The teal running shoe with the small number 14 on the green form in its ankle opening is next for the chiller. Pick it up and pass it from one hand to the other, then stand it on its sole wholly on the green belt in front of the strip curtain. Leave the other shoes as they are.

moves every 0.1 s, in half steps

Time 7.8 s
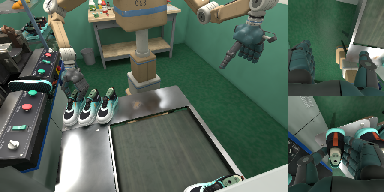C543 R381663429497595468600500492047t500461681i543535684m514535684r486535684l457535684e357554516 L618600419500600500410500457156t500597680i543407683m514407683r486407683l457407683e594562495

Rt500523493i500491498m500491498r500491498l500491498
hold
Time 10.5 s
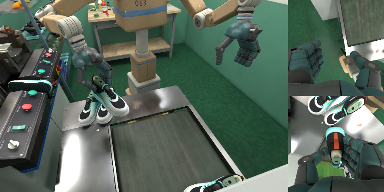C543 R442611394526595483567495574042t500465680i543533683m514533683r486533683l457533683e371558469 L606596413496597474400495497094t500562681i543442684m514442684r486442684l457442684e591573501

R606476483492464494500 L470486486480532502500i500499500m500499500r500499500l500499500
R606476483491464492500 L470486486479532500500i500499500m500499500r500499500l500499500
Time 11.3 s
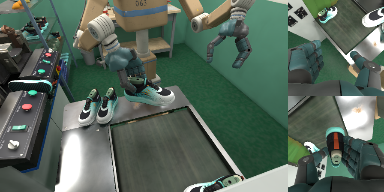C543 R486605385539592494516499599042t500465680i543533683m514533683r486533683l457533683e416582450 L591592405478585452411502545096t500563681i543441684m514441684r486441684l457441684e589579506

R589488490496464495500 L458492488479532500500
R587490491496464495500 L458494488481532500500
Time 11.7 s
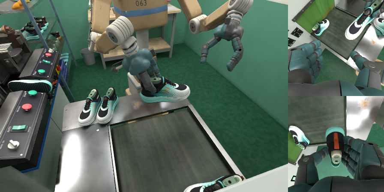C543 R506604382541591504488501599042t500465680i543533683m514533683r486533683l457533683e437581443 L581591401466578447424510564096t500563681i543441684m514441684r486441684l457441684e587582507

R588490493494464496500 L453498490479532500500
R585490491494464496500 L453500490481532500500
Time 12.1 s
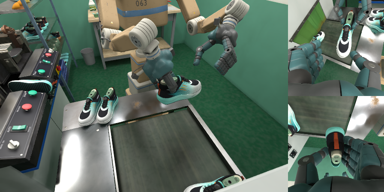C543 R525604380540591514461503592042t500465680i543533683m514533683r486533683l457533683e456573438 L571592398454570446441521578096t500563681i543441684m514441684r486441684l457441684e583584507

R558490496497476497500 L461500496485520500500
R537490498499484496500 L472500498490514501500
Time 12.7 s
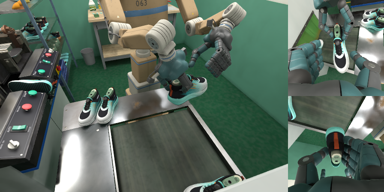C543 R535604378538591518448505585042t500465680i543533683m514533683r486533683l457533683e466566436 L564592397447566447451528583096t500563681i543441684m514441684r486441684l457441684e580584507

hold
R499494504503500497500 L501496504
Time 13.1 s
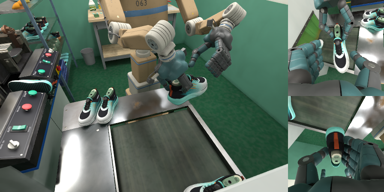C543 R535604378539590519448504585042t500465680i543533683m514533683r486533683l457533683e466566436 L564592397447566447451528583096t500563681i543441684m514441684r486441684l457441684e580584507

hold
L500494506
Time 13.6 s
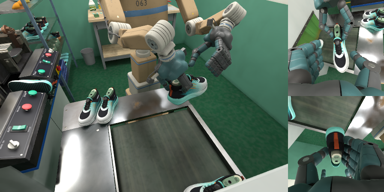C543 R534604378539590519448504585042t500465680i543533683m514533683r486533683l457533683e466566435 L564592398447566447451528583096t500563681i543441684m514441684r486441684l457441684e581585507

L496506501
Ri500491498r500490498 L493518498499500503500
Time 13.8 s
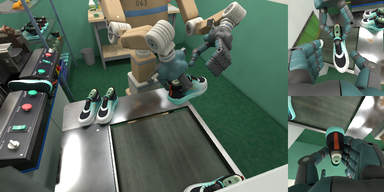C543 R535604378539590519448504585042t500465680i543533683m514533683r486533683l457533683e466566435 L564592397447566447451528583096t500563681i543441684m514441684r486441684l457441684e580585507

L487536492496500508500
L481550485495500510500
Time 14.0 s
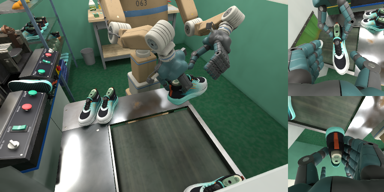C543 R534604378539590519448504585042t500465680i543533683m514533683r486533683l457533683e466566435 L563596396445564446451527582096t500563681i543441684m514441684r486441684l457441684e579586507

L470558480494500508500
L462556474496500506500
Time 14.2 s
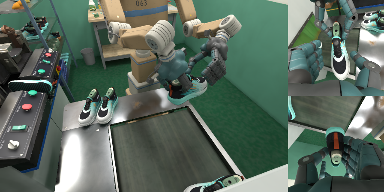C543 R535604378539590519448504585042t500465680i543533683m514533683r486533683l457533683e466566435 L560603393443561445450527582096t500563681i543441684m514441684r486441684l457441684e576587508

L462546474
L466532479
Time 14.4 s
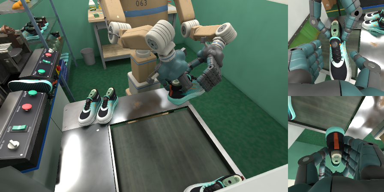C543 R535604378539590519448505585042t500465680i543533683m514533683r486533683l457533683e466566436 L556609390442560445450527582096t500563681i543441684m514441684r486441684l457441684e573587507

L473520488
L480512492
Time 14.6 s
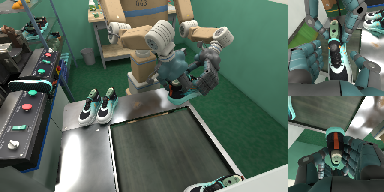C543 R534604378539590519448505585042t500465680i543533683m514533683r486533683l457533683e466566436 L553612388442560445450527582096t500563681i543441684m514441684r486441684l457441684e570587505

L489506497
hold
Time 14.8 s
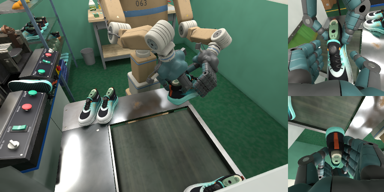C543 R534604378539590519448505585042t500465680i543533683m514533683r486533683l457533683e466566436 L551613387442560445450527582096t500563681i543441684m514441684r486441684l457441684e569587505

hold
hold
Lt500496500i500504500m500504500r500504500l500504500
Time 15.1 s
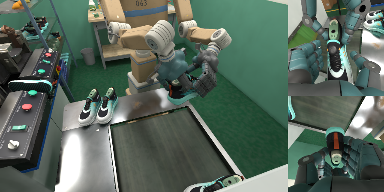C543 R534604378539590519448504585042t500465680i543533683m514533683r486533683l457533683e466566435 L551613387442560444449527582096t500563681i543441684m514441684r486441684l457441684e569587505

Lt500491500i500510500m500510500r500510500l500510500
Lt500489500i500512500m500512500r500512500l500512500
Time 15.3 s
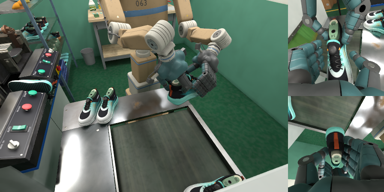C543 R534604378539590519448504585042t500465680i543533683m514533683r486533683l457533683e466566435 L551613387442560444449527582087t500559681i543446684m514446684r486446684l457446684e569587505

Lt500489500i500512500m500512500r500512500l500512500
Lt500489500i500512500m500512500r500512500l500512500
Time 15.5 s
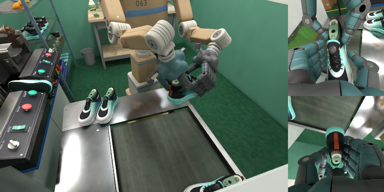C543 R534604378539590519448504585042t500465680i543533683m514533683r486533683l457533683e466566435 L551613387442560444449527582075t500553681i543453684m514453684r486453684l457453684e569587505

Lt500488500i500512500m500512500r500512500l500512500
Rt500520495m500490497r500490497 Lt500488500i500512500m500512500r500512500l500512500
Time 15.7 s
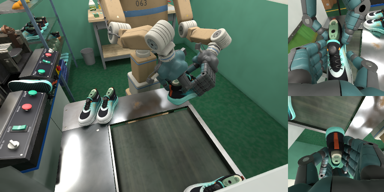C543 R534604378539590519448505585042t500465680i543533683m514533683r486533683l457533683e466566435 L551613387442560444449527582064t500549681i543459684m514459684r486459684l457459684e569587505

Lt500493500i500505500m500505500r500505500l500499500
Lt500501500i500506500m500506500r500506500l500497500
Lt500493498i500503499m500503499r500503499l500503499
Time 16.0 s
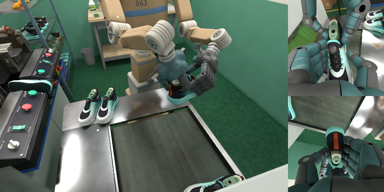C543 R534604378539590519448504585042t500465680i543532683m514532683r486532683l457532683e466566435 L551613387442560445450527582063t500550681i543461684m514461684r486461684l457461684e569587505

Lt500484496i500507498m500507498r500507498l500507498
Lt500475494i500510497m500510497r500510497l500510497
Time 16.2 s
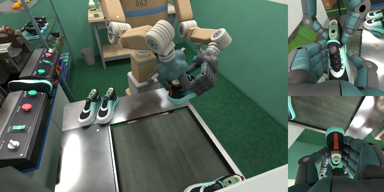C543 R534604378539590519448504585042t500465680i543532683m514532683r486532683l457532683e466566435 L551613387442560445450527582060t500548680i543462684m514462684r486462684l457462684e569587505

Lt500475495i500510498m500510498r500510498
L501496504i500510498m500510498r500510498l500510498
hold
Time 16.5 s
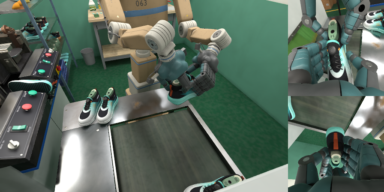C543 R535604378539590519448504585041t500465680i543532683m514532683r486532683l457532683e466565435 L551613387442560445450528582058t500547680i543463683m514463683r486463683l457463683e569587505

hold
R499496504500500500500t500512497i500495499m500495499r500495499l500495499
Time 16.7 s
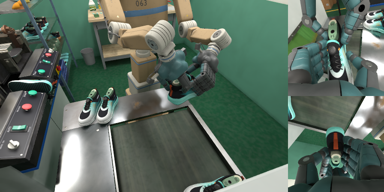C543 R535604378539590519448504585041t500465680i543532683m514532683r486532683l457532683e466565435 L551613387442560445450528582058t500547680i543463683m514463683r486463683l457463683e569587505

Rt500502500i500499500m500499500r500499500l500499500
Rt500499500i500501500m500501500r500501500l500501500
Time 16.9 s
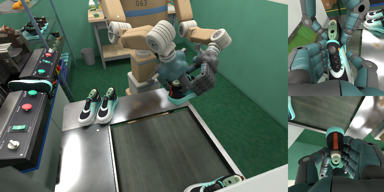C543 R535604378538590519448504585043t500463681i543532683m514532683r486532683l457532683e466565435 L551613387442560445450527582058t500547680i543463683m514463683r486463683l457463683e569587505

R498492507499500498500t500499500i500502500m500502500r500502500l500502500
Rt500499500i500502500m500503500r500502500l500502500
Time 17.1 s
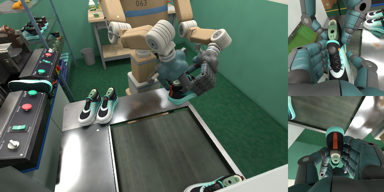C543 R535603378539590519448505585045t500462681i543533683m514533683r486533683l457533683e466566435 L551613387442560445450527582058t500547680i543463683m514463683r486463683l457463683e569587505

R497496505t500498500i500503500m500503500r500503500l500503500
Rt500493499i500507500m500507500r500507500l500507500
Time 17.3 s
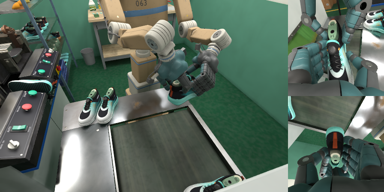C543 R534604378539590519448504585048t500461681i543535683m514535683r486535683l457535683e466566435 L551613387442560445450527582058t500547680i543463683m514463683r486463683l457463683e569587505

Rt500486499i500513500m500513500r500513500l500513500
Rt500485499i500512500m500512500r500512500l500512500
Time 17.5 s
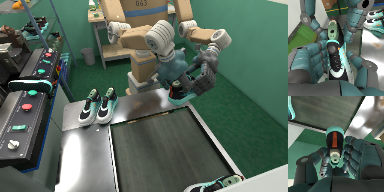C543 R534604378539590519448504585061t500455680i543542683m514542683r486542683l457542683e466566435 L551613387442560445449527582058t500547680i543463683m514463683r486463683l457463683e569587505

Rt500490500
Rt500496500i500504500m500504500r500504500l500504500
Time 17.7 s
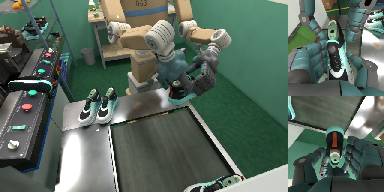C543 R534604378539590519448504585073t500449680i543547683m514547683r486547683l457547683e466566435 L551613387442560445449527582058t500547680i543463683m514463683r486463683l457463683e569587505

hold
R497492505
R492482501
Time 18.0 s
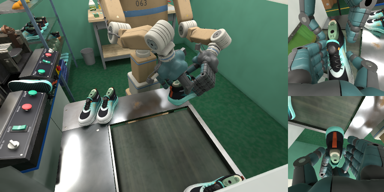C543 R534603378539590519448504585073t500449680i543548683m514548683r486548683l457548683e466566435 L551613387442560445449527582058t500547680i543463683m514463683r486463683l457463683e569587505

R481470493
R467454488
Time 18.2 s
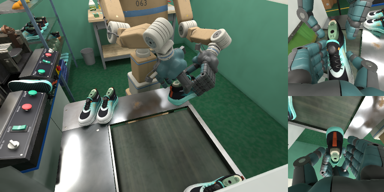C543 R532601377539590519448505585073t500449680i543548683m514548683r486548683l457548683e464564434 L551613387442560445449527582058t500547680i543463683m514463683r486463683l457463683e569587505

R457446482
R451446478
